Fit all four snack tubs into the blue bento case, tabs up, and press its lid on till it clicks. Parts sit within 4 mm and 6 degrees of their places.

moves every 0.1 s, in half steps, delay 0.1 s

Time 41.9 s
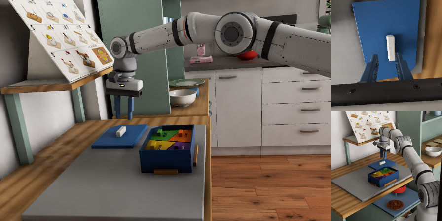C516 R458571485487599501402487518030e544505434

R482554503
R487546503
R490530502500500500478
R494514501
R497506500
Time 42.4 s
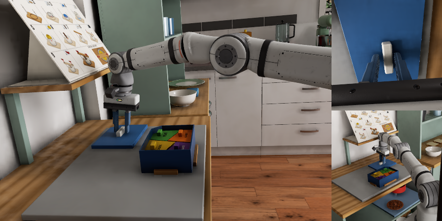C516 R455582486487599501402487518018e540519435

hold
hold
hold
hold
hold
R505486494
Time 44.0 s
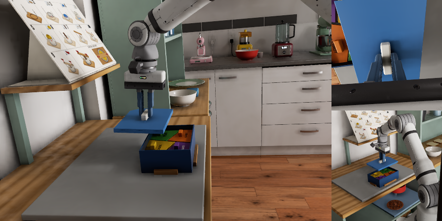C516 R482561455492600501401492515015e562465414

R559512432498498493500
R539512457
R522508477
R509504489
hold
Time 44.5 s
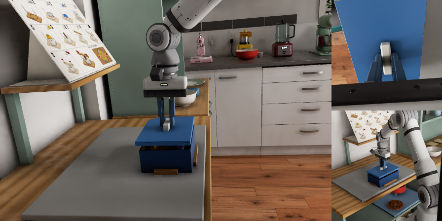C516 R496564440497600500401497514015e570456406

hold
hold
R502504501
R503510500500500497500
R501518498
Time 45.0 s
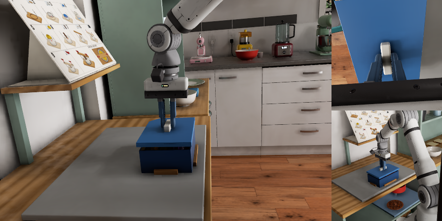C516 R496564439497600500401497514015e570456406

R500520500
R500518500
R500514500
R500518500
R500524500
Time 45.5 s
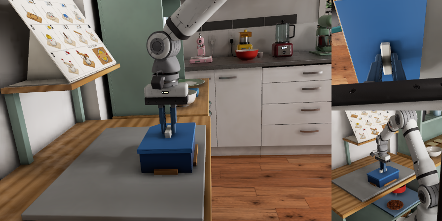C516 R496568439498600500401498514015e568457407

R500532500
R500536500
R500538500
hold
hold
R500522500
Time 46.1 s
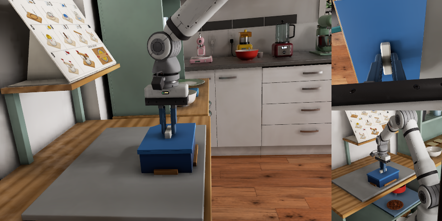C516 R496569439497600500401497514015e567458407

R500506500
R500498500
R500494500
hold
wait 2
R500496500
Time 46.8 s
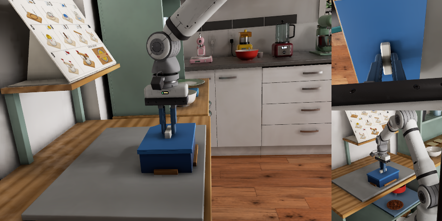C516 R496569439498600499401498514015e568457407

R500500500499500502513
hold
hold
hold
R502500501500500500500
hold
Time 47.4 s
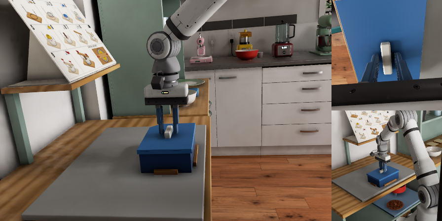C516 R496569439498600499401498514028e568457407

R500498500500500500532
R501484498
R501464498500500500540
R501436498500500500534
R500416500500500500540
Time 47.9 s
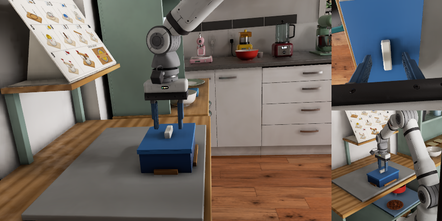C516 R497564439498600499401498514060e569456406

R500410500500500500536
R502420501500500500537
R500442500
R500466500
R500486500
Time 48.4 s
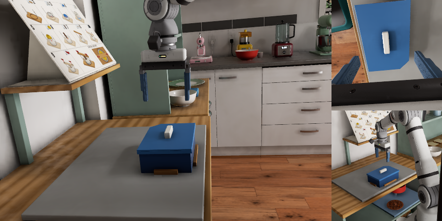C516 R496545439497600499401497514105e576451403

hold
hold
hold
hold
hold
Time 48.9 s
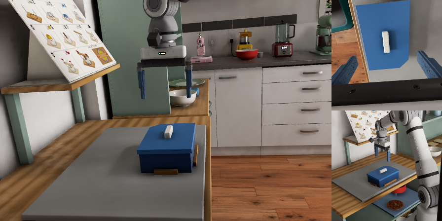C516 R496544439498600499401498514110e577451403

hold
hold
hold
hold
hold
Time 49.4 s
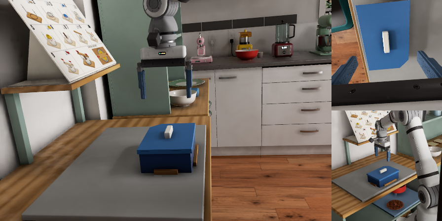C516 R496544439498600499401498514110e577451403

done
